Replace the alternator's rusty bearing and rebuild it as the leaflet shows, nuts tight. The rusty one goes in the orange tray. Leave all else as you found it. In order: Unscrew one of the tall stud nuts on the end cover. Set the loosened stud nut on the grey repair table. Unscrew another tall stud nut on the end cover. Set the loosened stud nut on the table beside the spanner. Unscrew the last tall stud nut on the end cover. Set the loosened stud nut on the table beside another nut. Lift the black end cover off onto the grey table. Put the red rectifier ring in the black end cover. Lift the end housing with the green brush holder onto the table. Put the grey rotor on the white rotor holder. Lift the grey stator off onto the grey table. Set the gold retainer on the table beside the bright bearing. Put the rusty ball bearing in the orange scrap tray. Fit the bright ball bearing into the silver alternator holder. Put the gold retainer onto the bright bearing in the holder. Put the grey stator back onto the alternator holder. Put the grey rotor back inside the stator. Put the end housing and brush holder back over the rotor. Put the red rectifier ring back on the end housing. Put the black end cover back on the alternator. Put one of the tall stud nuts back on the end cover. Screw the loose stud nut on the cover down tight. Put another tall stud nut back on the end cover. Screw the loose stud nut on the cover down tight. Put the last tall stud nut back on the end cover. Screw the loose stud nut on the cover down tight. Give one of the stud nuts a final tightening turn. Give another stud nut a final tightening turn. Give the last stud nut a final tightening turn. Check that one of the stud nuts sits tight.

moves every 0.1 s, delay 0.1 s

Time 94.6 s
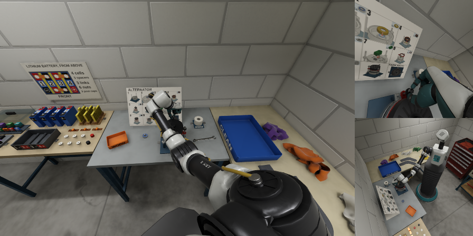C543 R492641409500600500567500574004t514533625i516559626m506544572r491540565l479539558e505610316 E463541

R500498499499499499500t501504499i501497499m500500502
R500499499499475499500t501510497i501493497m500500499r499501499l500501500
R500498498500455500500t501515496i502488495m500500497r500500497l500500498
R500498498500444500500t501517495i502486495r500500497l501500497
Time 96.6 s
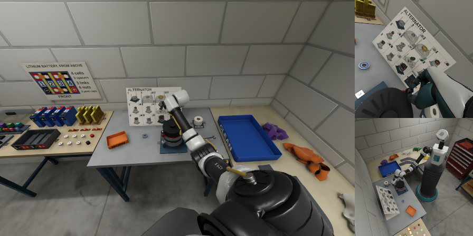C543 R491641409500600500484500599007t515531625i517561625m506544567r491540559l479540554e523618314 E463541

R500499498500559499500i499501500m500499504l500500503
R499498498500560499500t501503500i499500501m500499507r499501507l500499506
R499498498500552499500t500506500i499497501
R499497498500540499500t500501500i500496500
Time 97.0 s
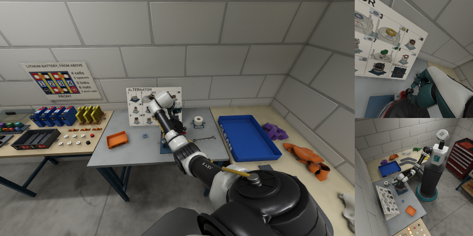C543 R491641409500600500560500580005t515532625i516562626m506543573r490540565l478539559e506612316 E463541

R500498498500517499500i500493500
R500498498500494499500i501493500
R501499498499470500500t501505499i501496499
R500498498499453500500t501511497i502492496m500500498r500500498l501500498
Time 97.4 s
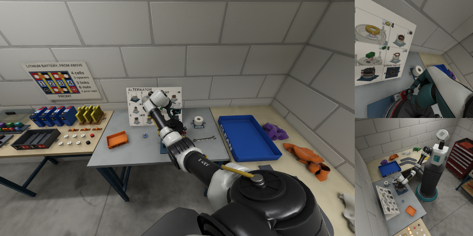C543 R492641409500600500559500581003t515532625i516558627m506543574r490540566l478539560e506611316 E463541

R500498498500443500500t501517495i502487494m500500497r500500497
R499498499500440500500i502486494m500500497l501501497
R499497499500439501500i502485494m500500497r500500497
R499497499500439501500m500500497r500500497l501501497
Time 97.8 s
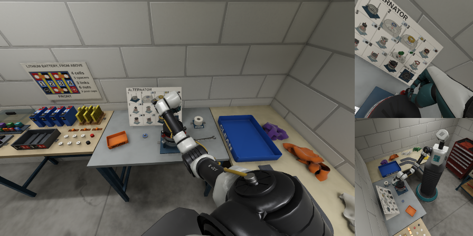C543 R491641409501600499483501598001t515535624i516558626m506544571r490540563l479540557e523618315 E463541

R499497499500441501500i503486495m500500497
R499497499500445501500m500500497r500500497l500500498
R499497498500449501500m500500497l500500498
R499497498500451501500
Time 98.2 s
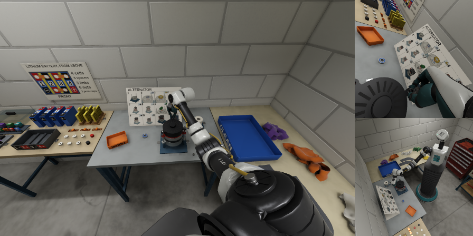C543 R491641409502600500418501558001t514535624i517558626m506544567r490540559l479540554e532610322 E463541

R499497499499464501500t501509497i500490496r500500499
R500497499500496501500t501502499i500498499m500500501r500500501l500500501
R500497498500527500500t500499500i500502500
R501498497501545500500t500497500i500505501
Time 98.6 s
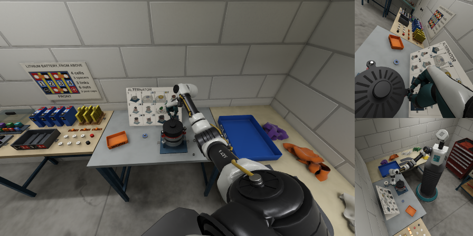C543 R491641409501600499412501547003t514534624i517559626m506544567r490540560l478540554e532608324 E463541

R500498498501551500500
R500498498501555500500i500502500
R500498499500558500500
R499498499500560500500m500500501l501500501
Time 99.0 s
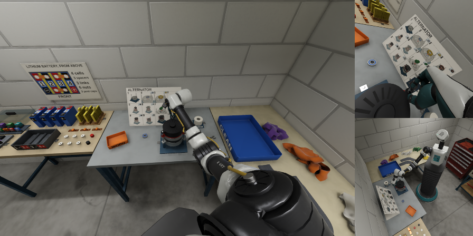C543 R491641409500600499467501595007t514531624i517562626m506544567r490540560l478540554e526618316 E463541

R499498499501561499500i499501500m500500502r500500502l500500502
R499498498501561499500t501500500m500500502r500499503l500500503
R500498497500559499500m500500502r500500502
R500498498500549499500m500500502r500500502
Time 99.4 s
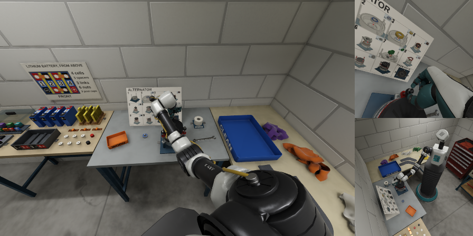C543 R491641409499600500549501587008t515531624i516563626m506544569r490540563l478540557e509614315 E463541

R500498498500537499500i499500500m500500502r500500502l500500501
R500498498500521499500m500500502r500500502
R500497498500509499500m500500502r500500502l500500501
Rm500500502
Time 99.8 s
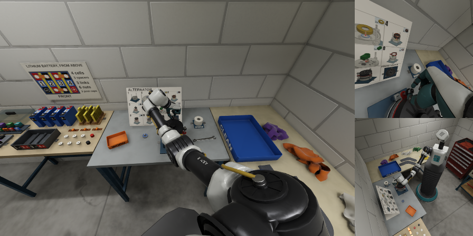C543 R492641409500600500576500565008t515531624i515563626m506544572r490540565l478540558e502606318 E463541

Rm500500502
Rm500500502l501499501
Rt500505500i501493500
R500498498500499500500
Rt500505500i501493499
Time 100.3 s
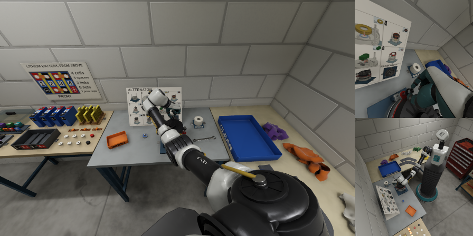C543 R491641409501600500575500566003t515533625i516559626m506543574r490540566l479539559e502606318 E463541

R500499498500499500500t500501499
R500499498500494500500t500506498i501492497m500500499
R500498498500486500500t501512496i502487495m500500497r500500497l500500497
R500498499500474500500t501515495i502484494l501500497
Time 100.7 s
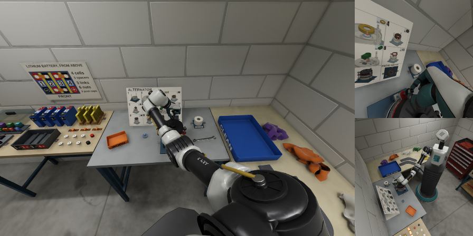C543 R492641408501600500569500572002t515534624i516557626m506544573r490540565l479539559e504609317 E463541

R500498499500462500500m500500497r500500497
R500498499500454501500m500500497r500500497l501501498
R500498499500450501500i503485495m500500497l500500498
R500498499500449500500m500500497r500500497l500500498
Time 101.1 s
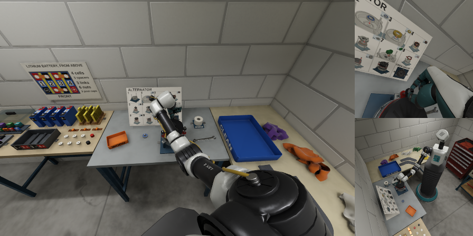C543 R491641409500600499517501599001t515534624i516557626m507544569r490540561l479540555e516617314 E463541

R499498499500450500500m500500497r500500497l500500498
R499498498500450500500
R499498498500450501500t502513496m500500497r500501498l500501498
R499498498499450501500
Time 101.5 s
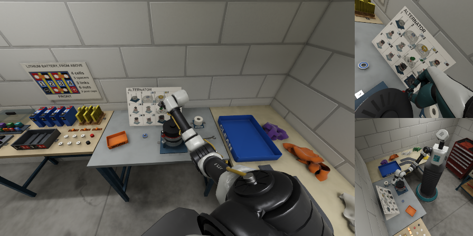C543 R491641409501600500449501586001t514535624i517557626m507544566r490540558l479540553e529616317 E463541

R500498499499450501500t503513496m500500497l500501498
R500498498499453501500m500501498r499501499
R500498498500461501500
R499497498500472501500
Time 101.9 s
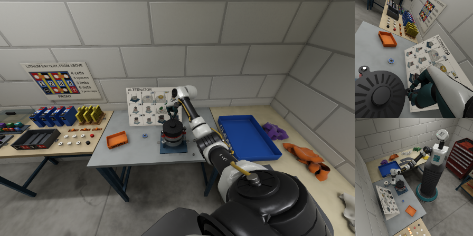C543 R491641409501600500408501539001t514535624i517557626m507545563r490541557l478541551e531606325 E463541

R500496498499485500500t503513496r500502499l500501500
R500495498
hold
hold
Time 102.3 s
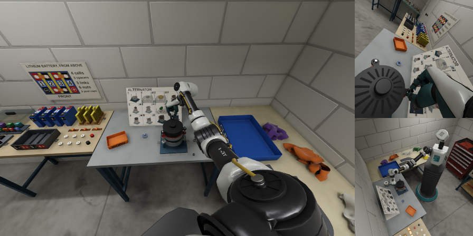C543 R491640409501600499404501526001t515534624i517557626m507545563r490543556l478542551e530602328 E463541

hold
R501490498
R503483498501501500500
R513485499501504500500
R526496498500507500500
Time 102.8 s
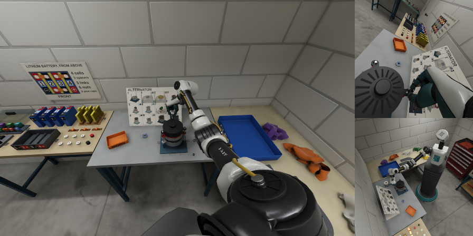C543 R492636409501600500404501527001t515534624i517557626m507545563r490543556l478542551e532602328 E463541

R538509499500512500500t503514496i501485494
R546518499500515500500
R546523499500518501500
R543524499500519501500
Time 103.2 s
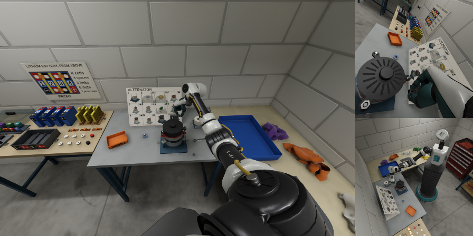C543 R507641409501600500410501544002t516534624i516556626m507545563r490543556l478542551e548607323 E463541

R540525499500520500500
R538526499500520500500
R538527499500520500500
R538529499500520499500
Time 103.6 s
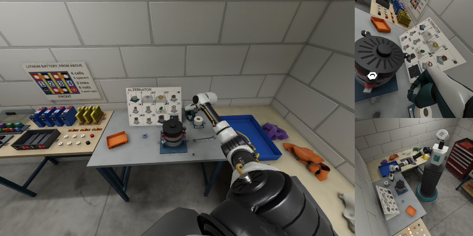C543 R523652410500600499426500567002t516534624i516556626m507545563r490543556l478542551e561609316 E463541

R537531499501520499500
R536535499501520500500
R533539499500518500500
R529540499500516499500
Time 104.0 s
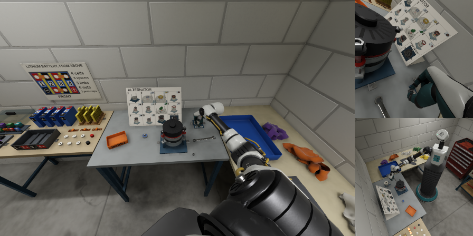C543 R539666410500600500447500585002t516534624i516556626m507545563r490543556l478542551e566612311 E463541

R519535499500511499500
R510527498501507499500
R502518499
R500513498
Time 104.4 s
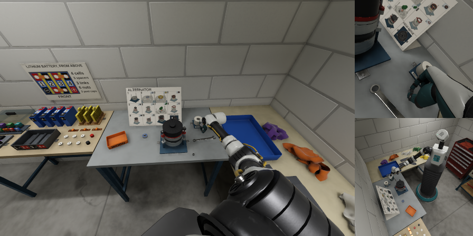C543 R546680410500600500460501592002t516534624i516556626m507545563r490543556l478542551e562615310 E463541

R499506499500500500500
hold
hold
hold
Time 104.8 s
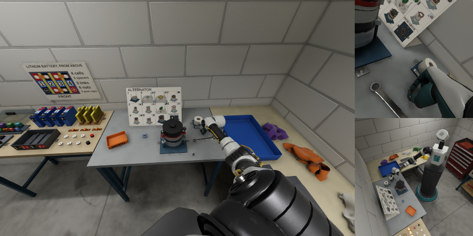C543 R546683410500600500460501592002t516534624i516556626m507545563r490543556l478542551e560616311 E463541

Rt501508498i501493498
Rt500499500i500499500
Rt500498500i500502500
Rt500496500i499504500
Rt500496499i499507499m500500502r500499502l500499501
Ri499507499m500499505r500499504l501498505
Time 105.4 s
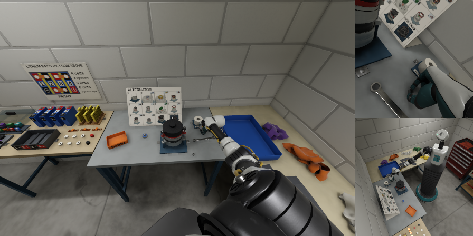C543 R546683410500600500460501592007t516530625i516559626m507545563r490543556l478542551e561616311 E463541

Rt499500500m500499503l500499503
Ri500501500m500499506r500499506l501499505
R499492498m500501504l501499504
R499483498500501500500m500501504r500499505
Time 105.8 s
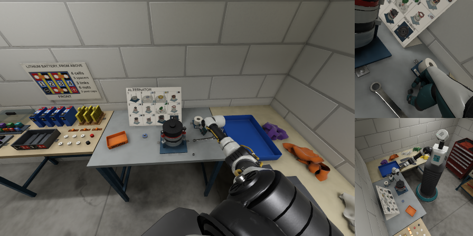C543 R546683410500600499460501592010t515529624i515565625m507543569r490541562l478540556e561616310 E463541

R497471496500504500500t500503500i500499500m499500504l500499502
R492460493500510500500t501508498i501494498m499499502r500500501l501500500
R486456488500515500500t500503499i500498499m500499502l500500501
R481458485500518500500t500498500i500500501
